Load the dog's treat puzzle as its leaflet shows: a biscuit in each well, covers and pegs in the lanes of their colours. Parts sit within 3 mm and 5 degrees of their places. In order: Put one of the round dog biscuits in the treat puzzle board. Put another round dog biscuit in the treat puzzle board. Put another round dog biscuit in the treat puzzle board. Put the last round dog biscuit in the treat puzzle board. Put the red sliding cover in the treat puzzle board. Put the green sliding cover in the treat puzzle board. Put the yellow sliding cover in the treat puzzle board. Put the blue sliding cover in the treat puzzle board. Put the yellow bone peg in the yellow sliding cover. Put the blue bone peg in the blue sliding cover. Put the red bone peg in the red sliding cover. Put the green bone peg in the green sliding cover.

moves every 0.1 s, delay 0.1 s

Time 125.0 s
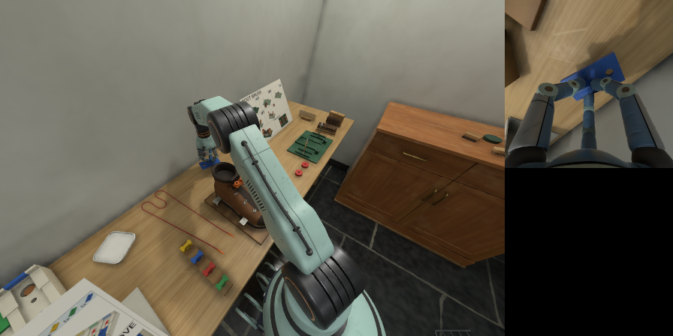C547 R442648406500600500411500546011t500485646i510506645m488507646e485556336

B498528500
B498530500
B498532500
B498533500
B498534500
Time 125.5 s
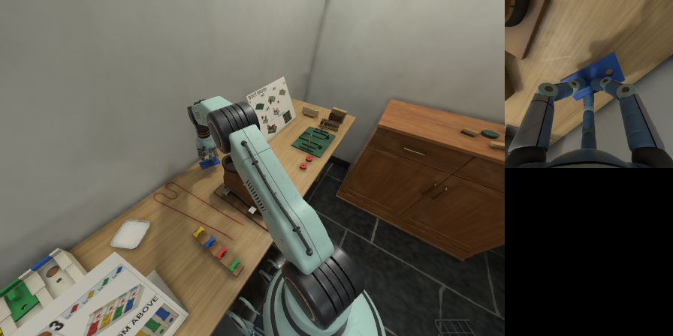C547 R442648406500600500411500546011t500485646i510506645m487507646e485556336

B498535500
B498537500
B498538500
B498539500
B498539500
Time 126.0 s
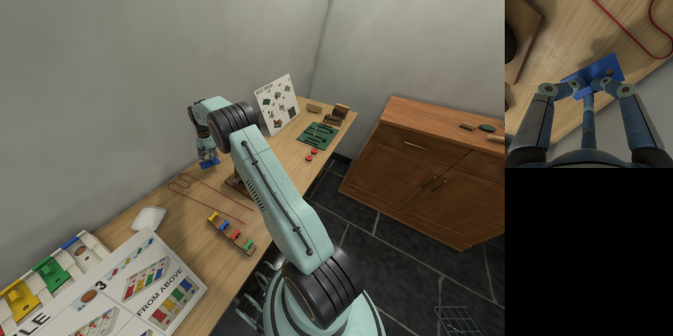C547 R442648406500600500411500546011t500485646i510506645m487507646e485556336

B498540501
B498540501
B498540500
Ri494496497m511490493 B498538500
B497537500
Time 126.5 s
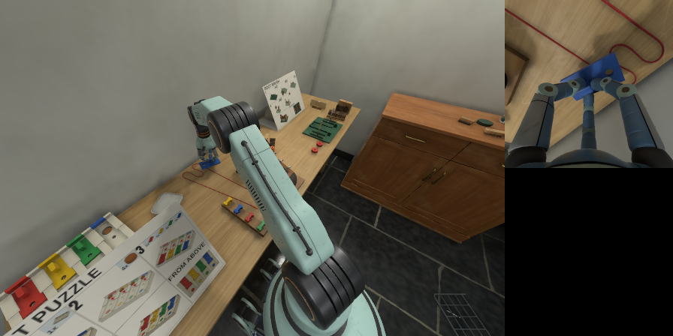C547 R442648406500600500411500546011t500485646i510506645m487507646e485556336

B497537500
B498536500
Rt499511495 B499535500
B499533500
B498532500
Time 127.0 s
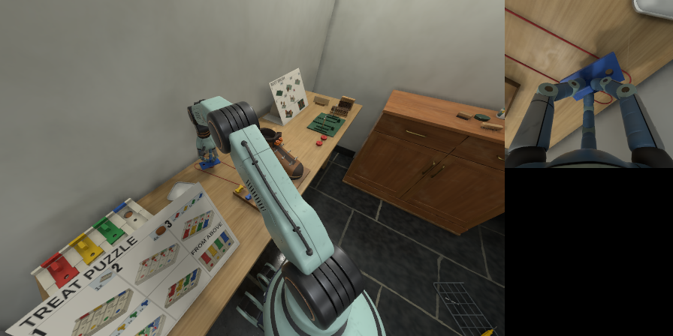C547 R442648406500600500411500546011t500485646i511506645m488507646e485556336

B498530500
B498528500
B498526500
B499523500
B499521500
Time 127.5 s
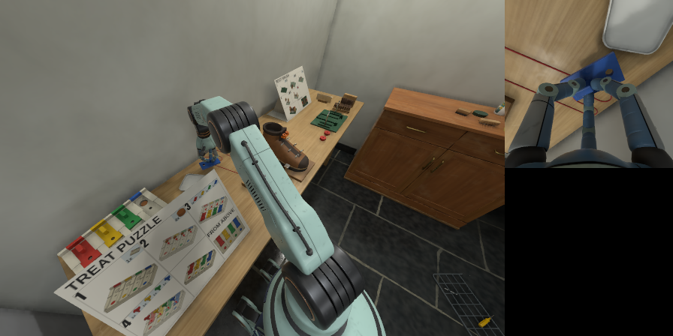C547 R442648406500600500411500546011t500486646i511506645m488507646e485556336

B499519500
B499516500
B499513500
R500500501t499511494i495497497m511489492 B500510500
B500507500
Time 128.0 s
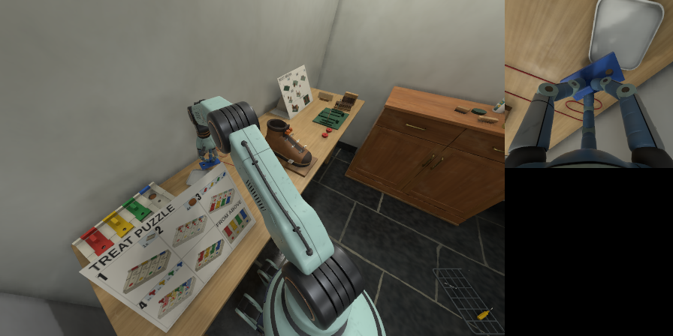C547 R442648406500600500411500546011t500486646i511506645m488507646e485556336

B500504500
hold
hold
R500500499500499500500
R497498489500495500500t499512494i494496497m512489492
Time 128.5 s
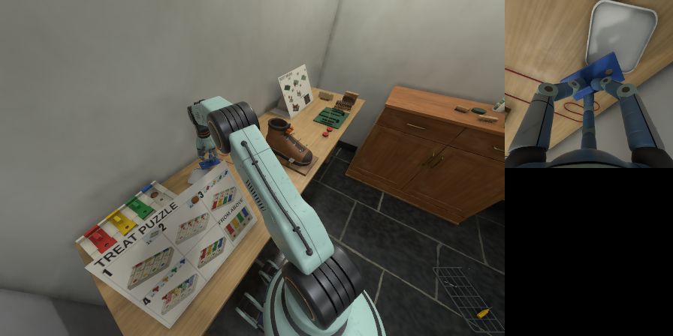C547 R442648406500600500411500546011t500486646i511506645m488507646e485556336

R494496478500489500500t499512493m512488491
R491495469500478500500t499513493i493495496m513488491
R490495463500469500500t499513493
R490495461500464500500t499513493i491494495m514487490
R490496461500464500500t499515492i489493494m516486488
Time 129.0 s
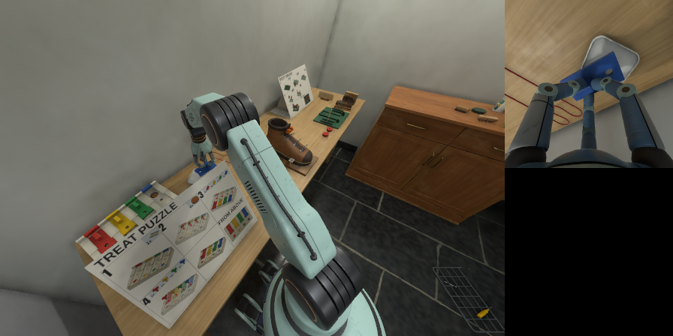C547 R438647393500600500401500515011t500486645i511506645m488507646e484547328

R490497461500464499500t499515492
R490497462500464499500t499515492
R489498462500463500500t499515492
R489499461499463500500
R490500461499463500500
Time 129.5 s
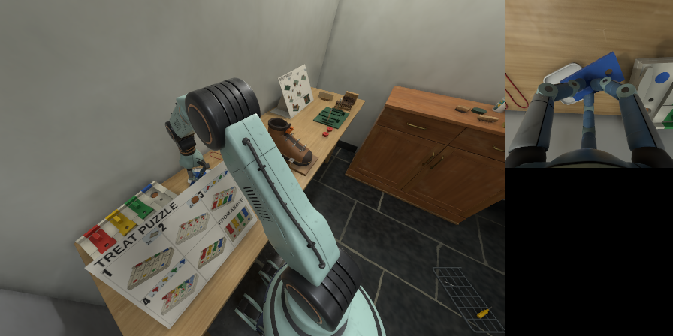C547 R433645372500600501415500448010t500486645i510506645m488507645e484536316

R490501461500463500500
R490501462500464500500
R489501462500464499500
R489502462500466499500
R489504462500470500500
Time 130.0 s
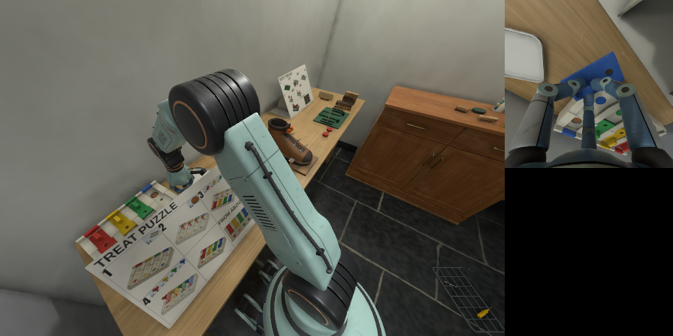C547 R427645351500600500468501405010t500486645i510506645m488507645e483531306

R492503468499480500500
R494502477499491500500
R497501489
hold
R500500500
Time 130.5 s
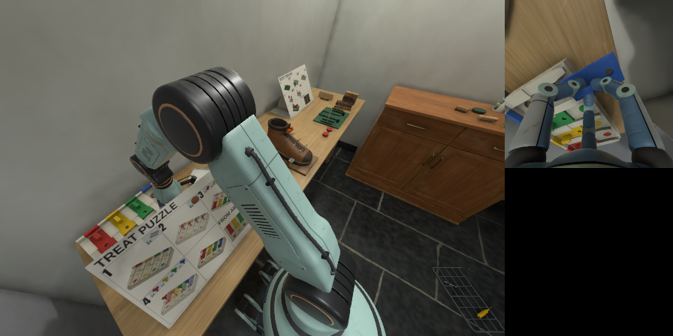C547 R423647336500600500500500400010t500486645i510506645m488507645e482529301

R500500500
R499501500t499515492i490494495m516485488
R496508503499500500500
R492513506498499499500
R484511510
R476505514499500499500
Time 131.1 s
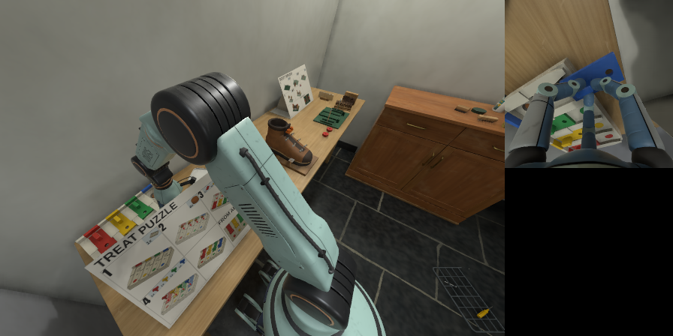C547 R421650337501600498501498400010t500486645i510506646m488507645e477533304

R472502516
R470501517
R469501518
R470501518
R470501518
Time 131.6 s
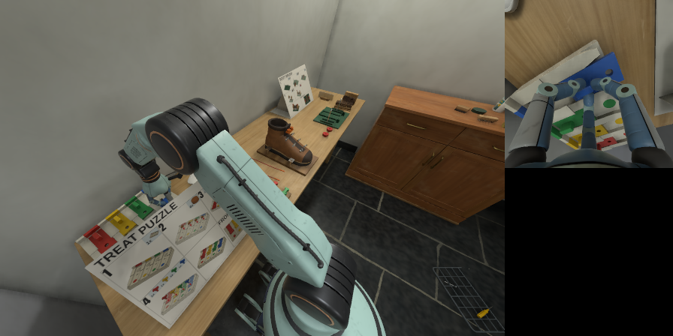C547 R406651345502600497500497400010t500486645i510506646m488507645e469543308

R470501518
R471501517
R474501515
R480500511
R487501508
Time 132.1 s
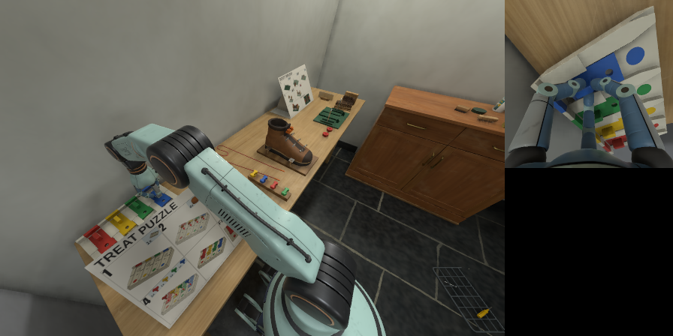C547 R391651354503600497500497400010t500486645i510506646m488507645e460560313

R493501504
hold
hold
R498500501t499511494i493495496m513489491
R499499501t500504499i497498499m504496498
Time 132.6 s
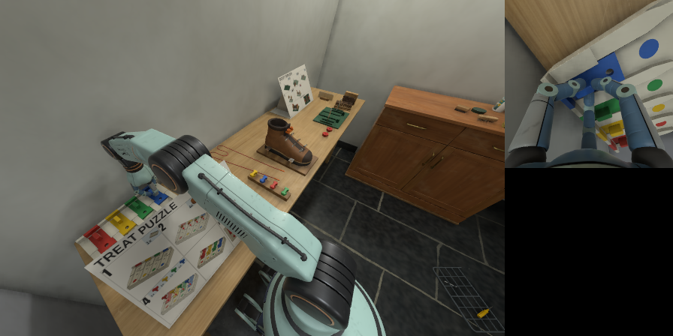C547 R387652356503600497500497400011t500486645i511506646m488507645e458565314

Rt500499500i501500500m499500500
Rt500497500i503501500m497501500
Rt500495500i504502500m496502500
Rt500493500i507504500m493502500
Rt500493501i507505500
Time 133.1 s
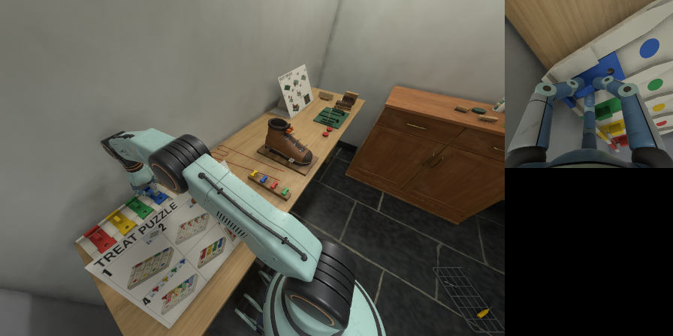C547 R387651356502600497500497400017t500483646i514508646m486509646e458565314

Rt500497501i505503500m496501501
R501496500i502501500
R502487500
R507480501
R517481505500501500500
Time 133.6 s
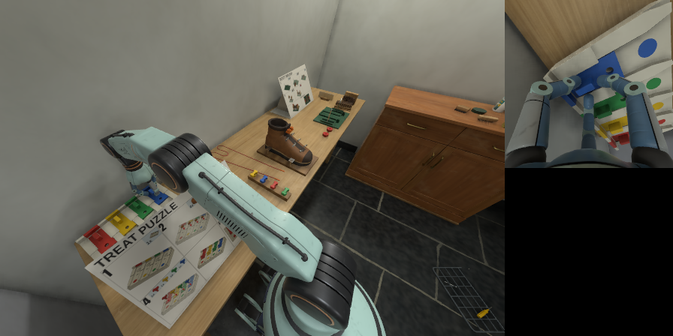C547 R388649356502600498500498400029t500478647i520511646m480511647e459563314

R530487510500503500500
R544491514500506500500
R554494517500509500500
R559495519501511500500
R560496519501511499500
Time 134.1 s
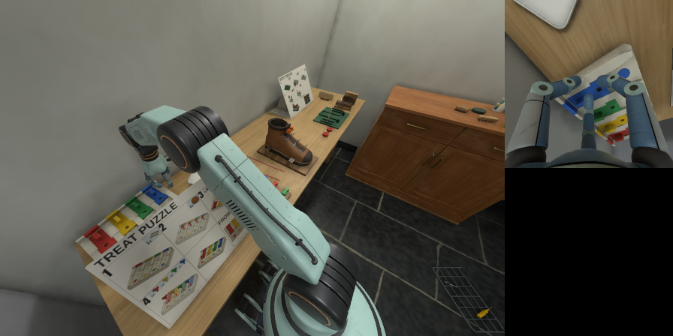C547 R406642363501600498491498400029t500478647i520511646m480511647e471547315

R560498519500511499500
R560499519500511500500
R559500519501511500500
R560501519501511499500
R559502519500511499500
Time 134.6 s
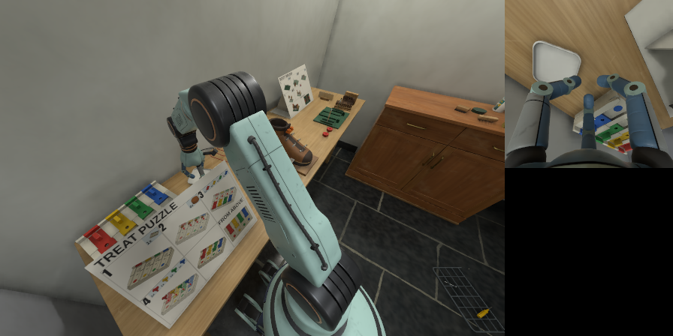C547 R439641374500600499471499404029t500478647i520511646m480511647e488533316

R560503520500511499500
R560505520501511499500
R560505520501511500500
R559506519501511500500
R557508518500511499500
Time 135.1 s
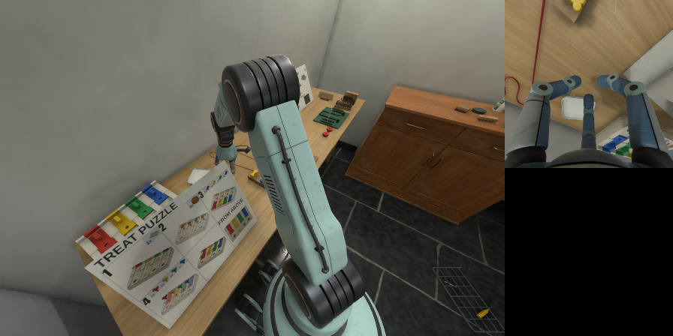C547 R472643385499600499451499413029t500478647i520511646m480511647e500529319

R551508517500508499500
R542507514501505499500
R531505510501503499500
R519503506
R508501503
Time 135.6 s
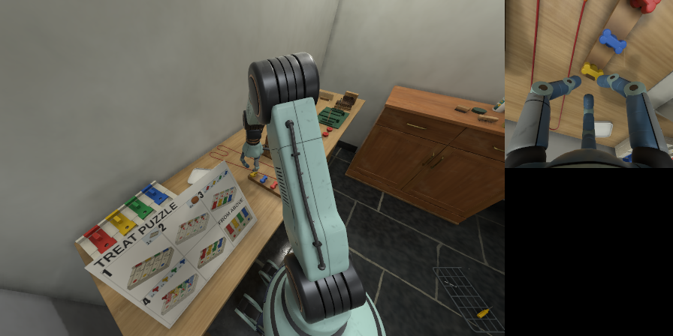C547 R497646393499600500440500420029t500478647i520511646m480511647e509529325

R502500501
hold
hold
R501511499500501500500t500502500i499500500m502499500
R502520498t500506498i494497498m507496497
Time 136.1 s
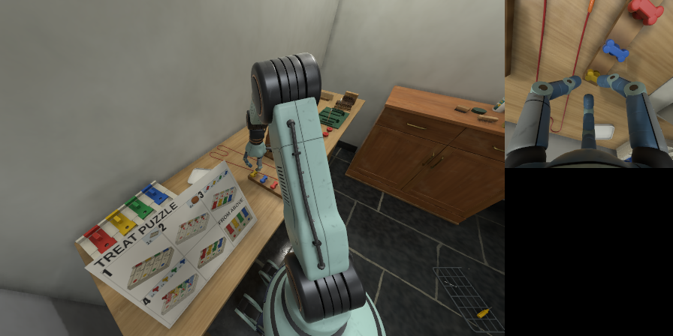C547 R500649394500600500439500420029t500478647i520511646m480511647e510530326

R502521499500501500500t500502500i497498500m503499500
R501517499t500505498i494497498m506497497
R500510500t500499501i500500501m499501501
hold
hold
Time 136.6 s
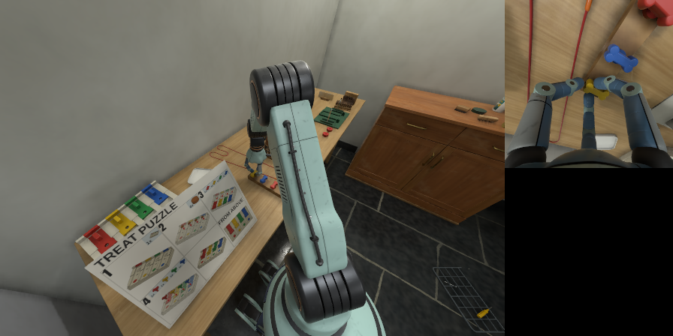C547 R500656393500600500439500421019t500482646i515509646m485508645e509533329

hold
Rt500505500i496498500m503498500
hold
Rt500505500m504498500
Rt500505500i496498500m504498500
Rt500501499i499499499m501500499
Rt500505498i494496497m506497497
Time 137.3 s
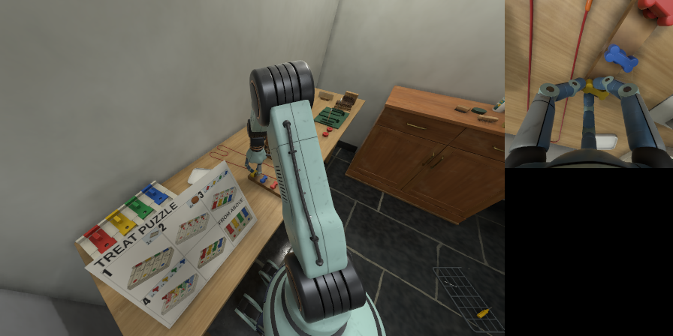C547 R500656394500600500439500421014t500486647i513508647m486508647e509533329

Rt500508495i489493493m511494493
Rt500511494i486492492m513492492
Rm512493493
Ri488493493
hold
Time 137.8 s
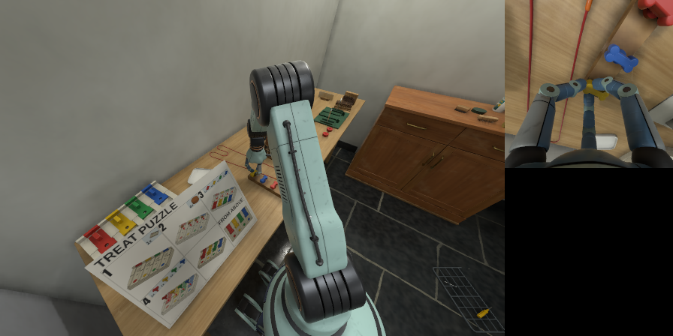C547 R500656394500600500439500421011t500488646i512507646m488507645e509533329

Ri488492493
hold
R500498500
R500489499
R498480499
R491478496
R481480493
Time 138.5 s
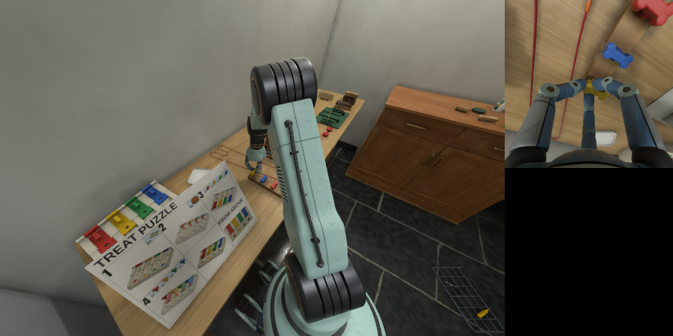C547 R500651393500600500439500421011t500488646i512507646m488507645e510531327

R466485487499499500500
R453490482
R446492478500498500500
R444492476
R444492475500498501500
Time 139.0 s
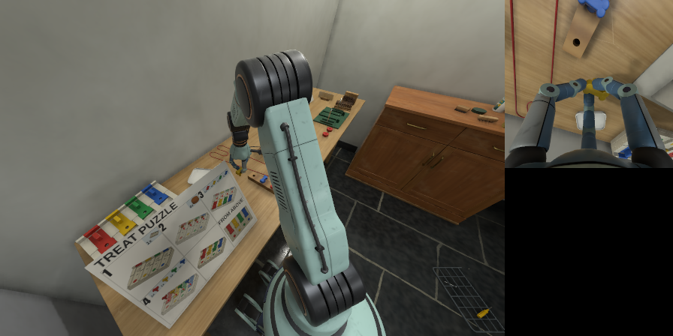C547 R480644385500600500440500420011t500488646i512507646m488507645e503527319

R445494474499498501500
R444495473499498501500
R444496472
R446497471499498500500
R446497470
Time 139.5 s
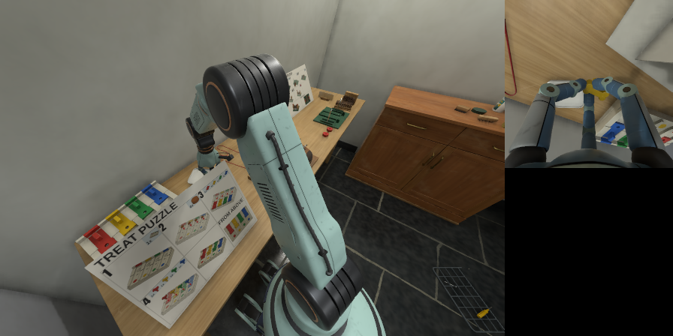C547 R449640370500600500443500418011t500488646i512507646m488507645e493528312

R447498470500498501500
R446499468
R447500467499498501500
R448501467499498501500
R449502465500498501500
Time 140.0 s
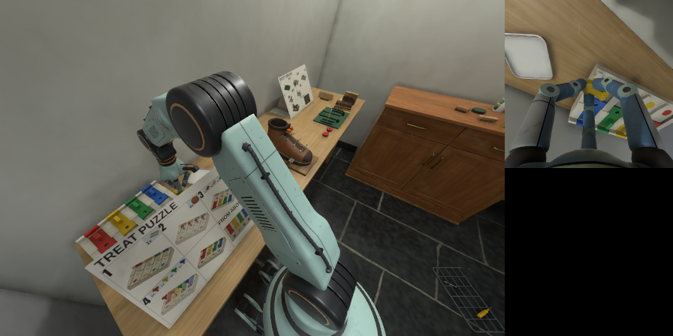C547 R420639353501600500446501416011t500488646i512507646m488507645e481532307

R450503464500498501500
R450503463499498501500
R451504464499498501500
R456505467
R462505469500499501500
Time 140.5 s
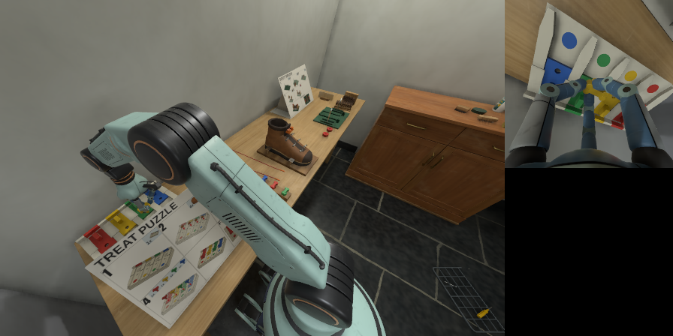C547 R393641333500600500449500414011t500488646i512507646m488507645e466542301

R473504477
R482502485
R491501493
hold
R500500500
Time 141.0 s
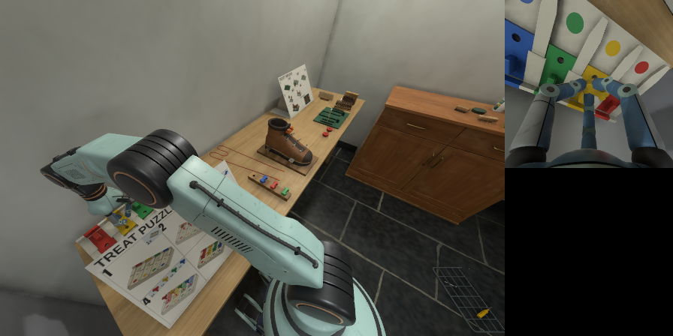C547 R379643321500600500450500414011t500488646i512507646m488507645e458550296

hold
hold
R498503501500499499500
R497506501500499498500
R498507500
R500508500500500499500
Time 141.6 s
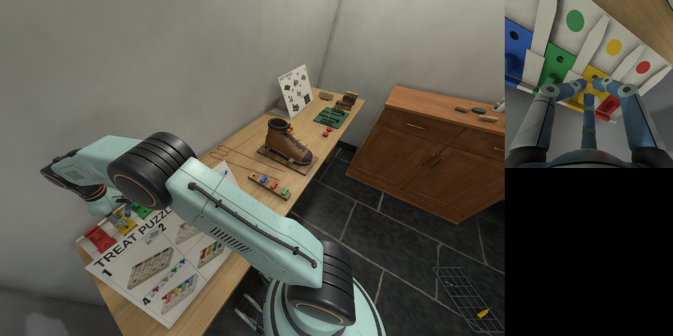C547 R379644322501600500450501413011t500488646i512507646m488507645e457552297

R500510500
R500511500
R500510500
R500508500t500509496m511492494
R500505500
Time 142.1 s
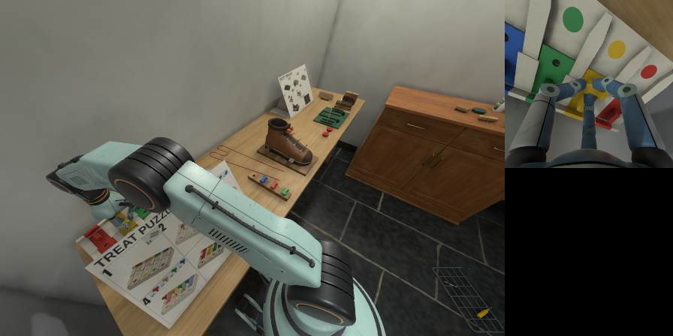C547 R379649321502600500450501413011t500488646i512507646m488507645e455555297

hold
hold
hold
Rt500505498i494496497m506496497
Rt500501500i499500500m501500500
Rt500498500i502501500m498501500
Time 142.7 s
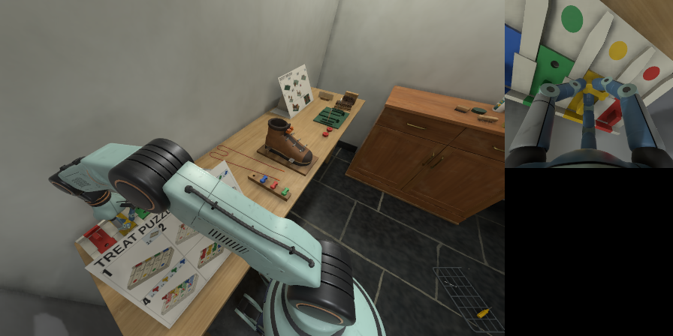C547 R379651321502600500450501413012t500487646i512507646m487507646e455555297

Rt500497500i503502500m497502500
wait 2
Rt500498500
Rt500498500i501500500
Rt500498500
Rm499501501
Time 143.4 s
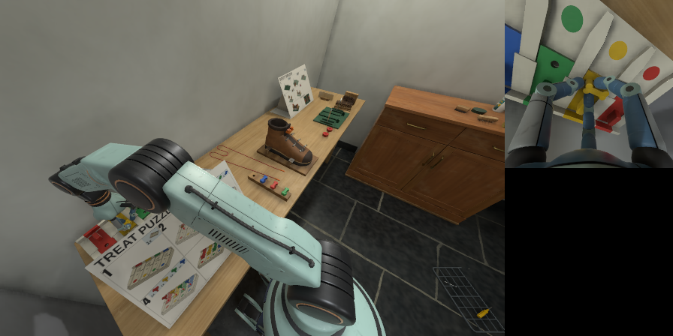C547 R379651321502600500450501413020t500482647i515509646m484509646e455555297

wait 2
R500490501t500496500i504502501m497502500
R501480502m496502500
R507478506m497502500
R514482513
R524487524
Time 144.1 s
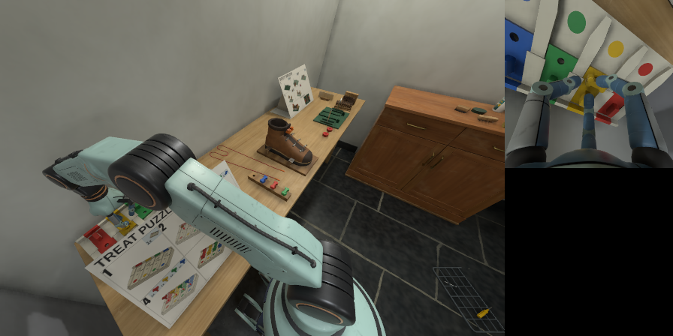C547 R380644323502600500450501413028t500478647i519511647m481511647e457552297

R534493533500501500500
R541495538
R545496540500502500500
R548496539
R549497536500501500500
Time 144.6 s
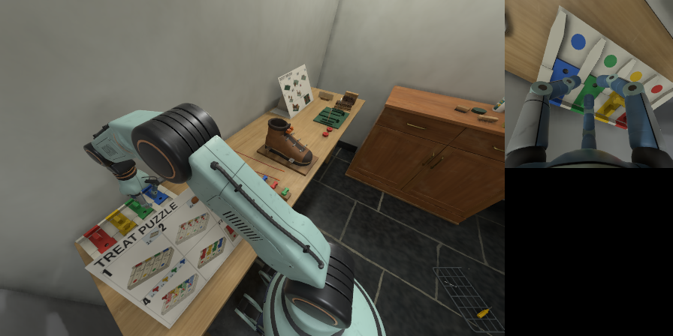C547 R398639341501600500449500414029t500478647i519511647m480512647e469541304

R549498534500502500500
R550499533
R552500532501502499500
R553501530
R555501528500501499500
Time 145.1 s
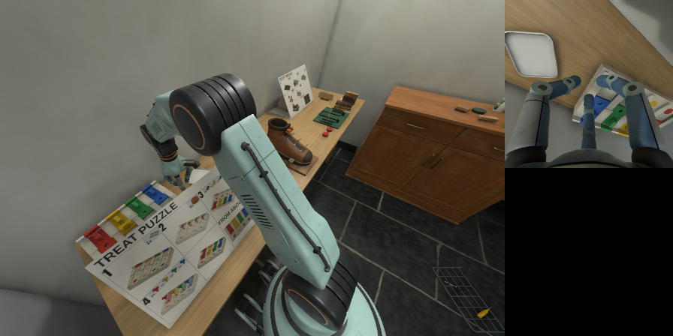C547 R426638360500600499446500416029t500478647i519511647m480512647e483532310

R555502525500502499500
R555503523501502500500
R557504521
R557504519500502499500
R558506518500502499500
